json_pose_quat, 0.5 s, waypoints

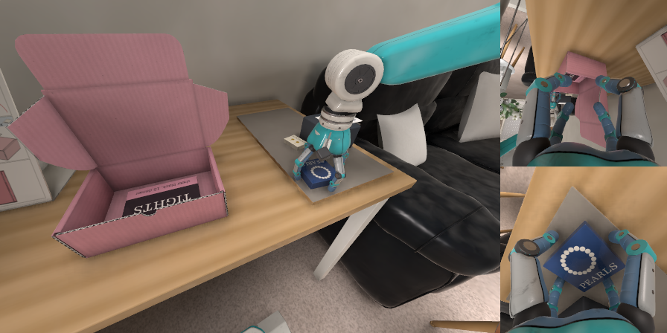R 358 -326 764, 0 0 -100, 98 -18 0, 95, tips 0 -54 123, 54 0 123, 0 54 123, -54 0 123. L 389 260 906, 25 -60 -76, 46 76 -45, 50, tips 0 32 123, 31 0 123, 0 -32 123, -32 0 123. Base. Head -26 39. Camera 153 -37 1035, 69 -34 -63, -44 -90 0
{"right": {"position": [0.358, -0.326, 0.764], "rotation": [0.002, 0.767, 0.642, 0.000], "gripper": 0.095, "thumb": [0.000, -0.054, 0.123], "index": [0.054, 0.000, 0.123], "middle": [0.000, 0.054, 0.123], "ring": [-0.054, 0.000, 0.123]}, "left": {"position": [0.389, 0.260, 0.906], "rotation": [0.195, 0.190, 0.919, -0.286], "gripper": 0.050, "thumb": [0.000, 0.032, 0.123], "index": [0.031, 0.000, 0.123], "middle": [0.000, -0.032, 0.123], "ring": [-0.032, 0.000, 0.123]}, "base": [0.000, 0.000, 0.000], "head": [-0.458, 0.687]}

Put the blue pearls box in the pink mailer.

{"right": {"position": [0.357, -0.326, 0.760], "rotation": [0.002, 0.767, 0.642, -0.005], "gripper": 0.070, "thumb": [0.000, -0.042, 0.123], "index": [0.041, 0.000, 0.123], "middle": [0.000, 0.041, 0.123], "ring": [-0.041, 0.000, 0.123]}, "left": {"position": [0.389, 0.259, 0.906], "index": [0.032, 0.000, 0.123], "middle": [0.000, -0.031, 0.123], "ring": [-0.031, 0.000, 0.123]}, "head": [-0.456, 0.687]}
